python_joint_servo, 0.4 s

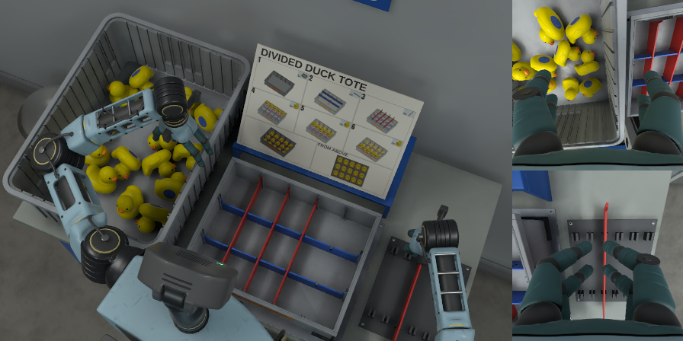R joints 87 65 -91 98 -96 76 -65, 523 -326 132, 19 3 -98, 15 -99 -1, 12, tips 18 -14 131, 19 14 131, -19 14 131, -19 -14 131. L joints 70 65 -48 116 93 -115 138, 410 290 255, 0 0 -100, 0 -100 0, 112, tips 19 66 131, 19 -66 131, -19 -66 131, -19 66 131. Torso joints 594. Base. Camera -103 -261 1699, 34 23 -91, 53 -85 -1
right.servo_j([1.526, 1.142, -1.597, 1.712, -1.674, 1.329, -1.135])
right.gripper.move(0.012)
right.move_thumb(0.018, -0.014, 0.131)
right.move_index(0.019, 0.014, 0.131)
right.move_middle(-0.019, 0.014, 0.131)
right.move_ring(-0.019, -0.014, 0.131)
left.servo_j([1.219, 1.140, -0.838, 2.021, 1.617, -2.000, 2.408])
left.gripper.move(0.112)
left.move_thumb(0.019, 0.066, 0.131)
left.move_index(0.019, -0.066, 0.131)
left.move_middle(-0.019, -0.066, 0.131)
left.move_ring(-0.019, 0.066, 0.131)
torso.move(0.594)
base.move(0.000, 0.000, 0.000)

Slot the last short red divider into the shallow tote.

right.servo_j([1.483, 1.146, -1.609, 1.659, -1.695, 1.259, -1.184])
